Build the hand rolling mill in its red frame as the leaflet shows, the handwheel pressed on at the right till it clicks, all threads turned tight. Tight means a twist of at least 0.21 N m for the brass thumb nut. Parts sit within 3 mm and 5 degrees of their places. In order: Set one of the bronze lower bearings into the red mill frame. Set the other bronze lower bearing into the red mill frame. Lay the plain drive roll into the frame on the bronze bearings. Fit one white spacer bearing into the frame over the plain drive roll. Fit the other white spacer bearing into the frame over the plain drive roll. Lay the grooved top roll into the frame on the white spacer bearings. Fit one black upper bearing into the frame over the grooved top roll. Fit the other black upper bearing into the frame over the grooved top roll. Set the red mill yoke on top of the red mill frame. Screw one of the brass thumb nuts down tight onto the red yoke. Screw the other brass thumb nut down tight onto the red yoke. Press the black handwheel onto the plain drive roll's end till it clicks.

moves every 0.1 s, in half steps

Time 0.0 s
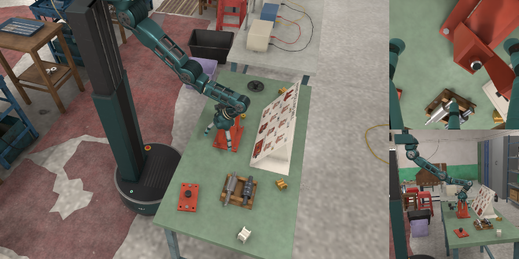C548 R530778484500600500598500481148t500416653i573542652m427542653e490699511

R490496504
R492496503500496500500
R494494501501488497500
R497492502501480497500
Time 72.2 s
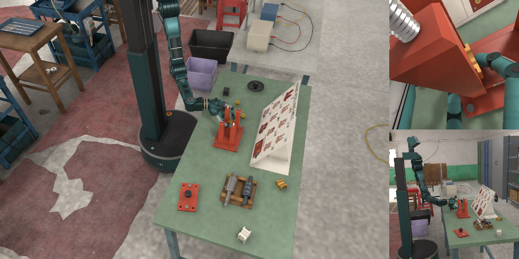C548 R546792526577556470436569466024t500487649i537521652m496502649e471762600

Rt500486503i488493500m481511503
Rt500488503i487493500m481511503
Ri487493499m484509501
R500500507i487492498m493504501
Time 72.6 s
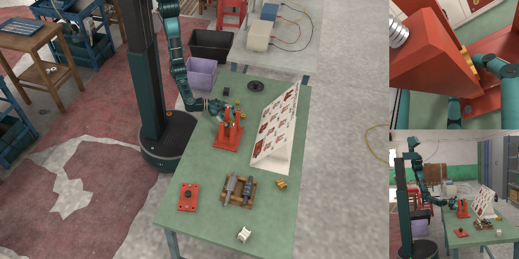C548 R546793525577556469436569466043t500473652i533519654m478512652e471762600

R501484509502500503500t500499500i486492497m499501500
R504462510504498507500i485491496
R504438510505498511500i483490495m502499500
R501422509507498515500i483490495
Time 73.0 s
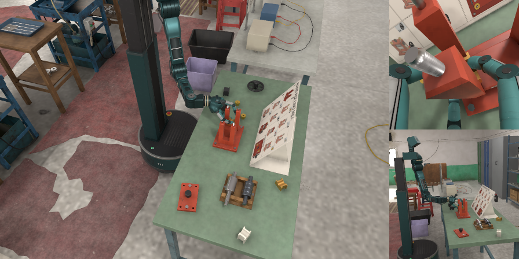C548 R546787525575559470434567467043t500472653i528516654m475515652e471762600

R499416506506500517500i495497498
R498416501506500517500i504503501
R497416499505500516500i506504501
R497416499505500516500t500498500i507504501m498501500
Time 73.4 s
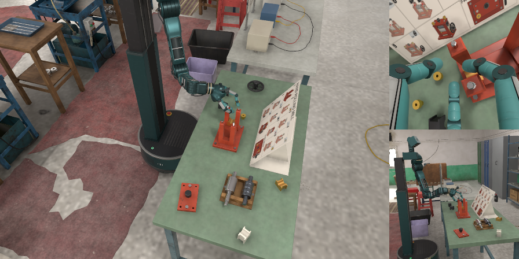C548 R547768526566570474425559470037t500472653i521512651m475514652e474760595

R498414501505500511500t500492500i510506501m494504500
R498414501503500508500t500487500i513507501m489506500
R498418501t500486500i513508500m487507500
R498422501
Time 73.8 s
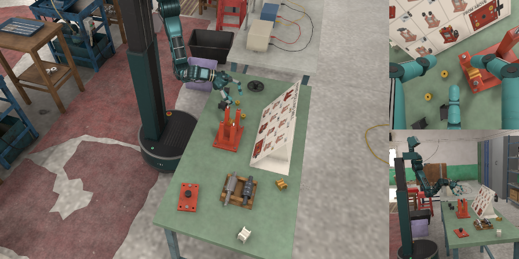C548 R546752526561575475421555471057t500462653i532518653m468518652e478754587

R498436501i505503500
R497456499
R497478499
hold
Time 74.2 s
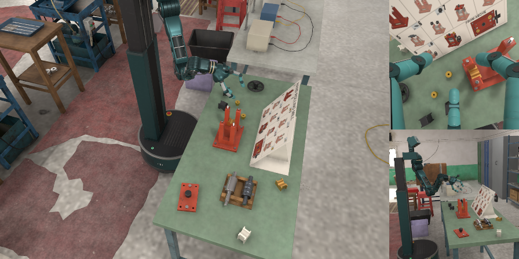C548 R547739526561575475421555471072t500455653i538522653m461522652e479750582

hold
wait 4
R497502499
hold
hold
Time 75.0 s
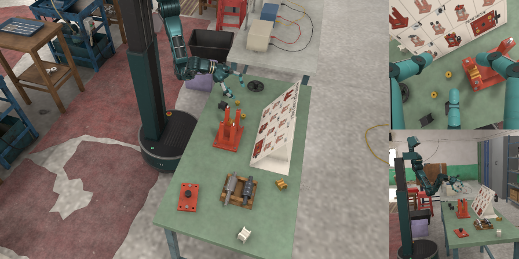C548 R546740525561575475422555471072t500455653i538522653m461522652e479750582

hold
B500500498
B500500493
B500500484
B500500474
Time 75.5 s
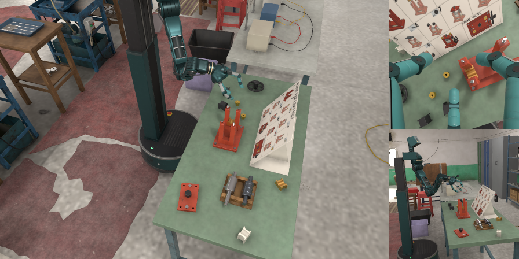C548 R544740523561575474421555473072t500455653i538522653m461522652e478750581

B499500465
B499500457
R493500500 B499500451
B500500445
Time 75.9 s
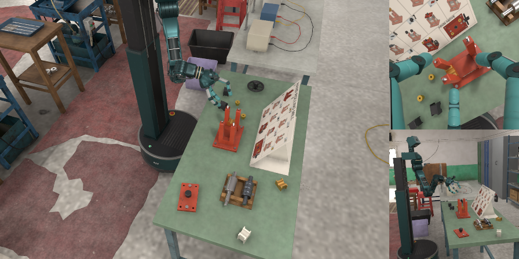C548 R529740512557575467418555482072t500455653i538522653m461522652e471750577

B501500440
B501500434
B501500429
B500500425
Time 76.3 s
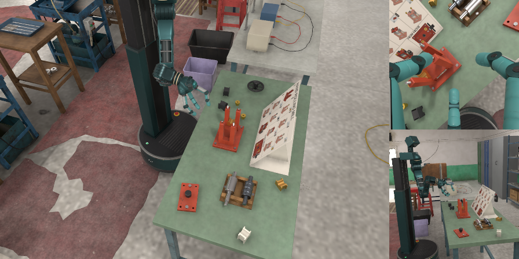C548 R499740495549575455416555501072t500455653i538522653m461522652e459750573

B500500421
R498500504 B500500418
B500500416
B500500415
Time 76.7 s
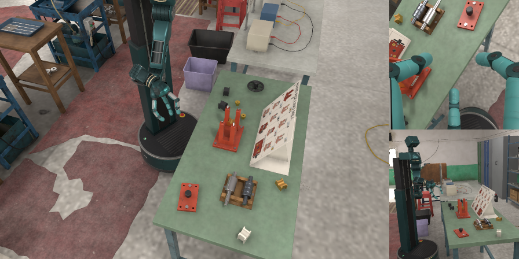C548 R463740486536575445419555521072t500455653i538522653m461522652e442750571

B500500415
B500500416
B500500419
B500500421
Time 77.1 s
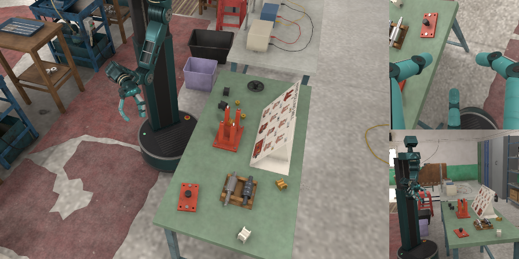C548 R430739486524575438425555538072t500455653i538522653m461522652e425750573

B500500424
B500500429
B500500434
R502500503 B500500439
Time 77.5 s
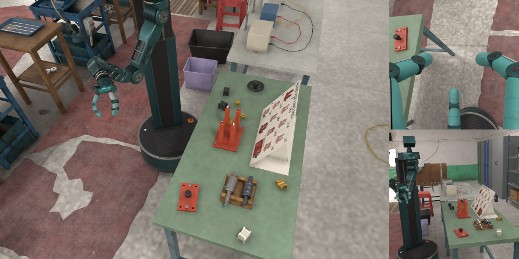C548 R394740493509575434436555554072t500455653i538522653m461522652e412750578

B500500445
B499500451
B500500460
R478516483 B500500469
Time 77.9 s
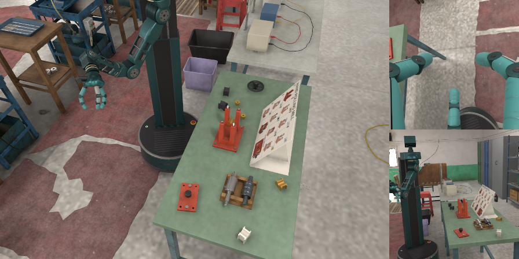C548 R378738502500575433443555562072t500455653i538522653m461522652e402749583

B501500477
B501500486
R509496506 B501500495
R503500501 B503500500
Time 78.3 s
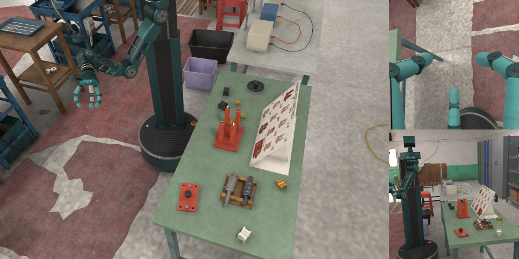C548 R371739505497575434447555564072t500455653i538522653m461522652e399749585

B509500501
B517500502
B525500502
B531500502
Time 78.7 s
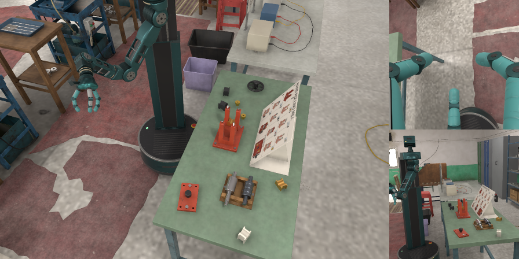C548 R371739496497575434447555564072t500455653i538522653m461522652e400749578

B537500500
B543500500
B549500499
B554500499
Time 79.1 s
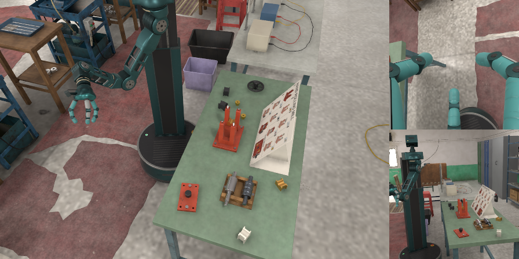C548 R372739477497575434447555564072t500455653i538522653m461522652e401749560

B559500499
B563500500
B567500500
B571500500
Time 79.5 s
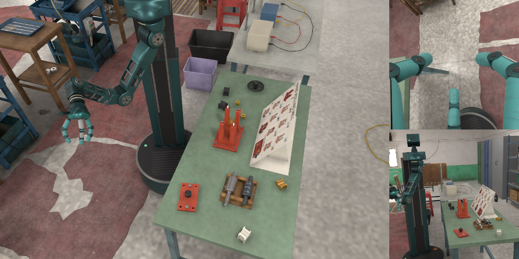C548 R372741448497575434447555565072t500455653i538522653m461522652e403749534

B572500500
B573500501
B574500502
B574500501
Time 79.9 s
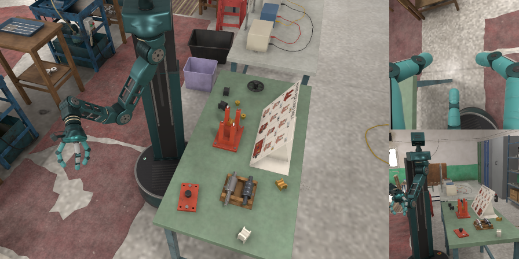C548 R376740420497575434446554565072t500455653i538522653m461522652e406750503

R491498512499500498500 B572500500
B570500500
R500500504 B567500500
B564500500
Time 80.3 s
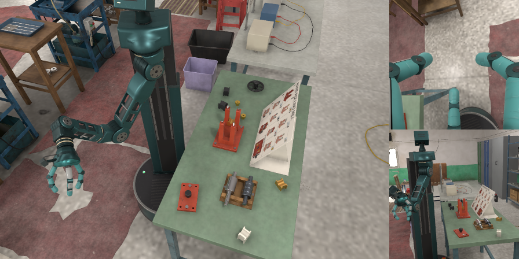C548 R377740391497575434447555564072t500455653i538522653m461522652e407750473

B559500500
B555500500
B550500500
B544500500
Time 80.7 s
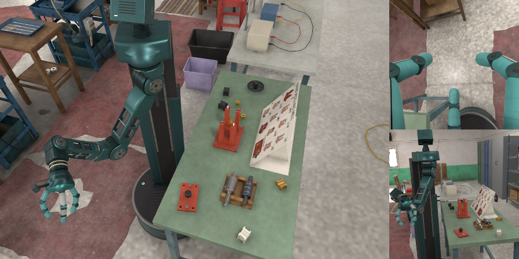C548 R378740366498575434447555564072t500455653i538522653m461522652e409750448

B538500500
R501494509 B531500500
B524500500
B517500500
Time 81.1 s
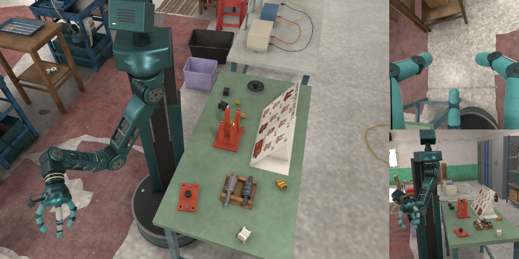C548 R379740352497575434447555564072t500455653i538522653m461522652e410750434

B510500500
B503500501
B500500505
B499500512
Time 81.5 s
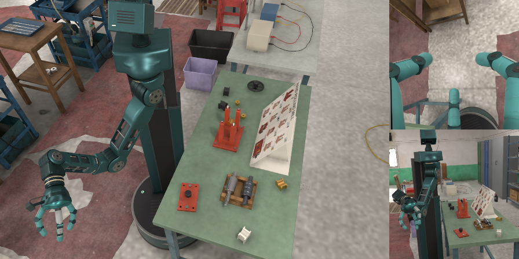C548 R381740350498575434446555564072t500455653i538522653m461522652e410750431

B499500519
B500500526
R502502496 B500500532
R503500498 B500500539
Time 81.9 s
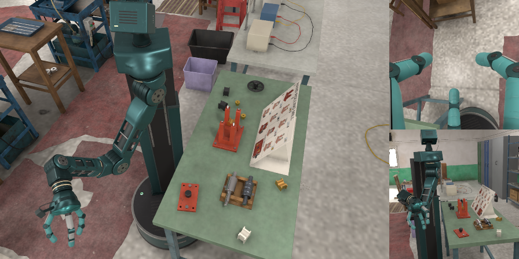C548 R392740344504575434441555559072t500455653i538522653m461522652e414750429

B500500545
B500500550
B500500555
B500500560
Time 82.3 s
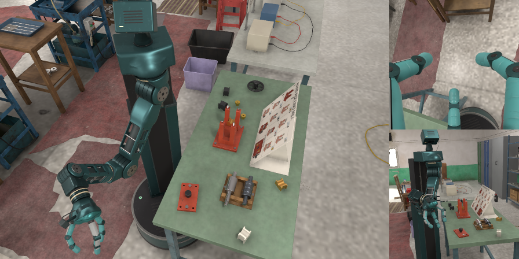C548 R415740337514575435433555549072t500455653i538522653m461522652e423750424

B500500566
R503500501 B500500571
B500500574
B500500577
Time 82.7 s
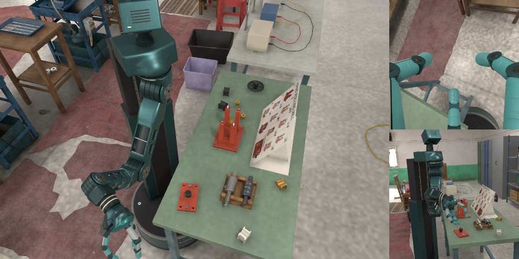C548 R443740333525575439425555536072t500455653i538522653m461522652e437750419

B500500580
B500500582
B500500584
B500500586
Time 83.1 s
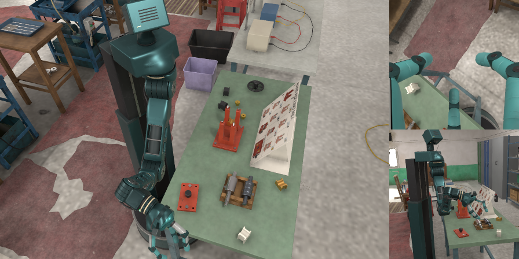C548 R485740336541575448418555514072t500455653i538522653m461522652e453750418

B500500587
B500500586
B500500586
B500500586
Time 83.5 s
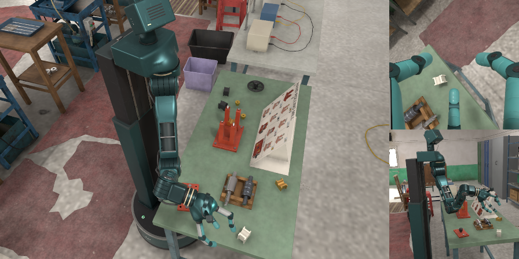C548 R522740350553575460417555493072t500455653i538522653m461522652e471750421

B500500585
B500500582
B500500579
B500500576
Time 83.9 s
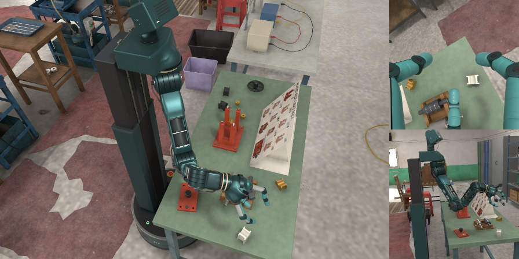C548 R553740371561575474421555473072t500455653i538522653m461522652e486750427

B500500573
B500500570
B500500565
B500500560
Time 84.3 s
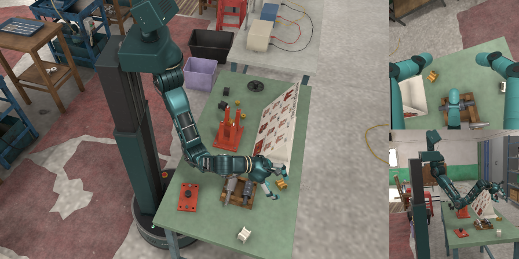C548 R572740391565575485427555459072t500455653i538522653m461522652e498750436

B500499554
B500499549
R499500498 B500499544
B500499538
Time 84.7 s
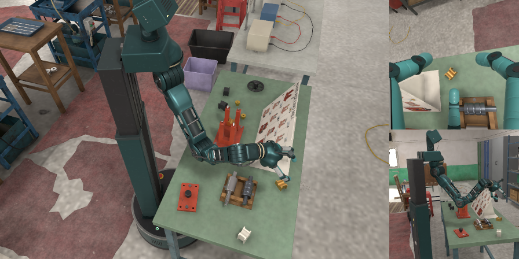C548 R585740410566575495434555449072t500455653i538522653m461522652e505750443

B500499531
R499498498 B500499524
B500499518
R499500498 B500499511
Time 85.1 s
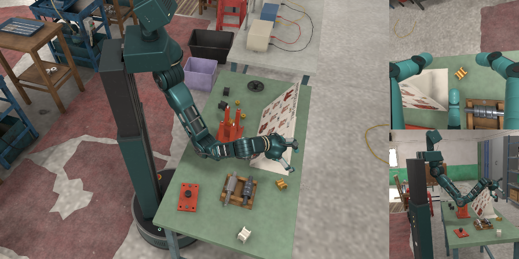C548 R590740420566575500438555444072t500455653i538522653m461522652e508750447

hold
hold
hold
R501516502500502507500 B500500500
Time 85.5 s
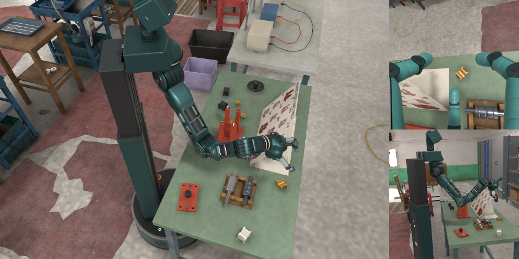C548 R590740421566575501439555443072t500455653i538522653m461522652e508750448

R503534505500504514500
R505554509501506521500
R506568510501508525500
R507582512501508532500
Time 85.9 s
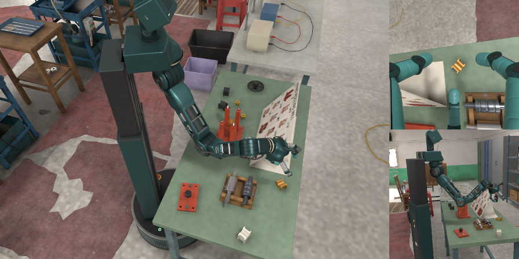C548 R591753423553585499427544447073t500455653i538522653m461522652e509751451

R507590512502510537500
R508594514502510537500
R508596514502510537500
R509594511503510536500
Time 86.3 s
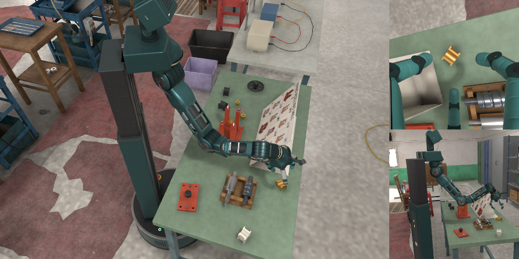C548 R592774426527596497415523453073t500455653i538522653m461522652e513751455

R509592511503510536500
R506582510504510533500
R505570509504508526500
R503552505503506520500
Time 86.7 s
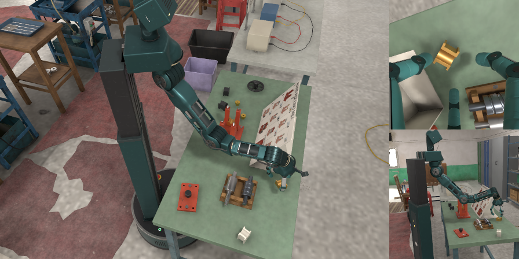C548 R593789428507600499409506459073t500455653i538522653m461522652e519747456

R502536503501504513500
R501518502
R500506500
R500500500500500500500
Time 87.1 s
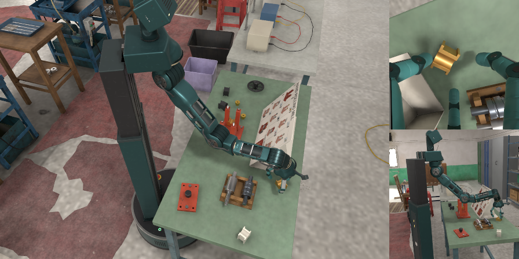C548 R593794428500600500408500461073t500455653i538522653m461522652e521745456

hold
hold
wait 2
R502498499
R503498501
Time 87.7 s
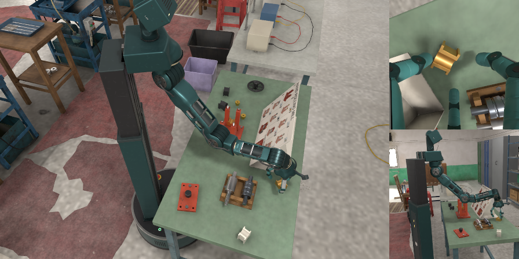C548 R593794428500600500408500461073t500455653i538522653m461522652e522745456

R503498501
hold
hold
hold
R500520500
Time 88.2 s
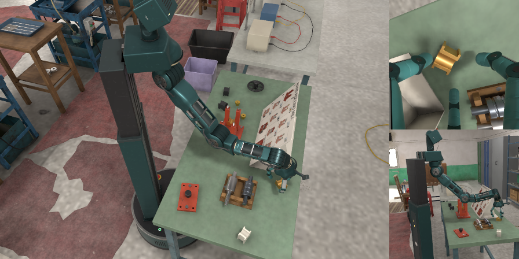C548 R594794428500600500408500461073t500455653i538522653m461522652e522745456

R500538500
R500546500
R502540499
R500524500
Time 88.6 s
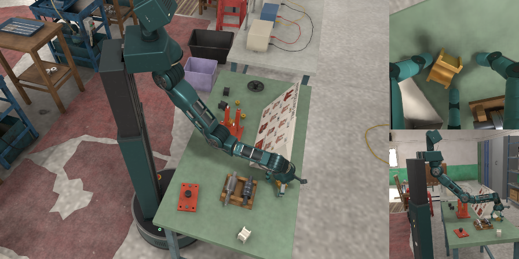C548 R594803428500600500408500461073t500455653i538522653m461522652e522745456

hold
hold
Rt500503500i497499500m502499500
Rt500505500i496497500m504498500
Rt500505500
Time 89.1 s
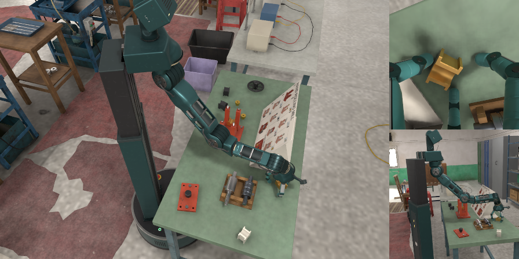C548 R594804428500600500408500461069t500458653i537521653m462522652e522745456

Rt500505500i495497500m504498500
Rt500505500i495497500m504498500
Rt500501500m504498500
Rt500499500i495497500m504498500
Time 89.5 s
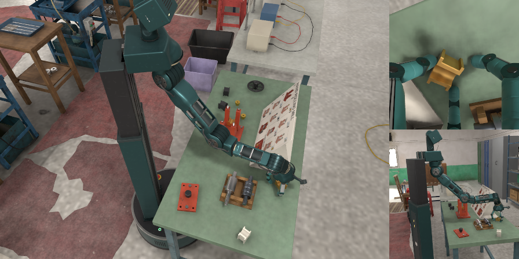C548 R594804428500600500408500461059t500462653i532518653m466519652e522745456

Ri495497500m504498500
Rm504498500
Ri495497500m504498500
Ri495497500m504498500
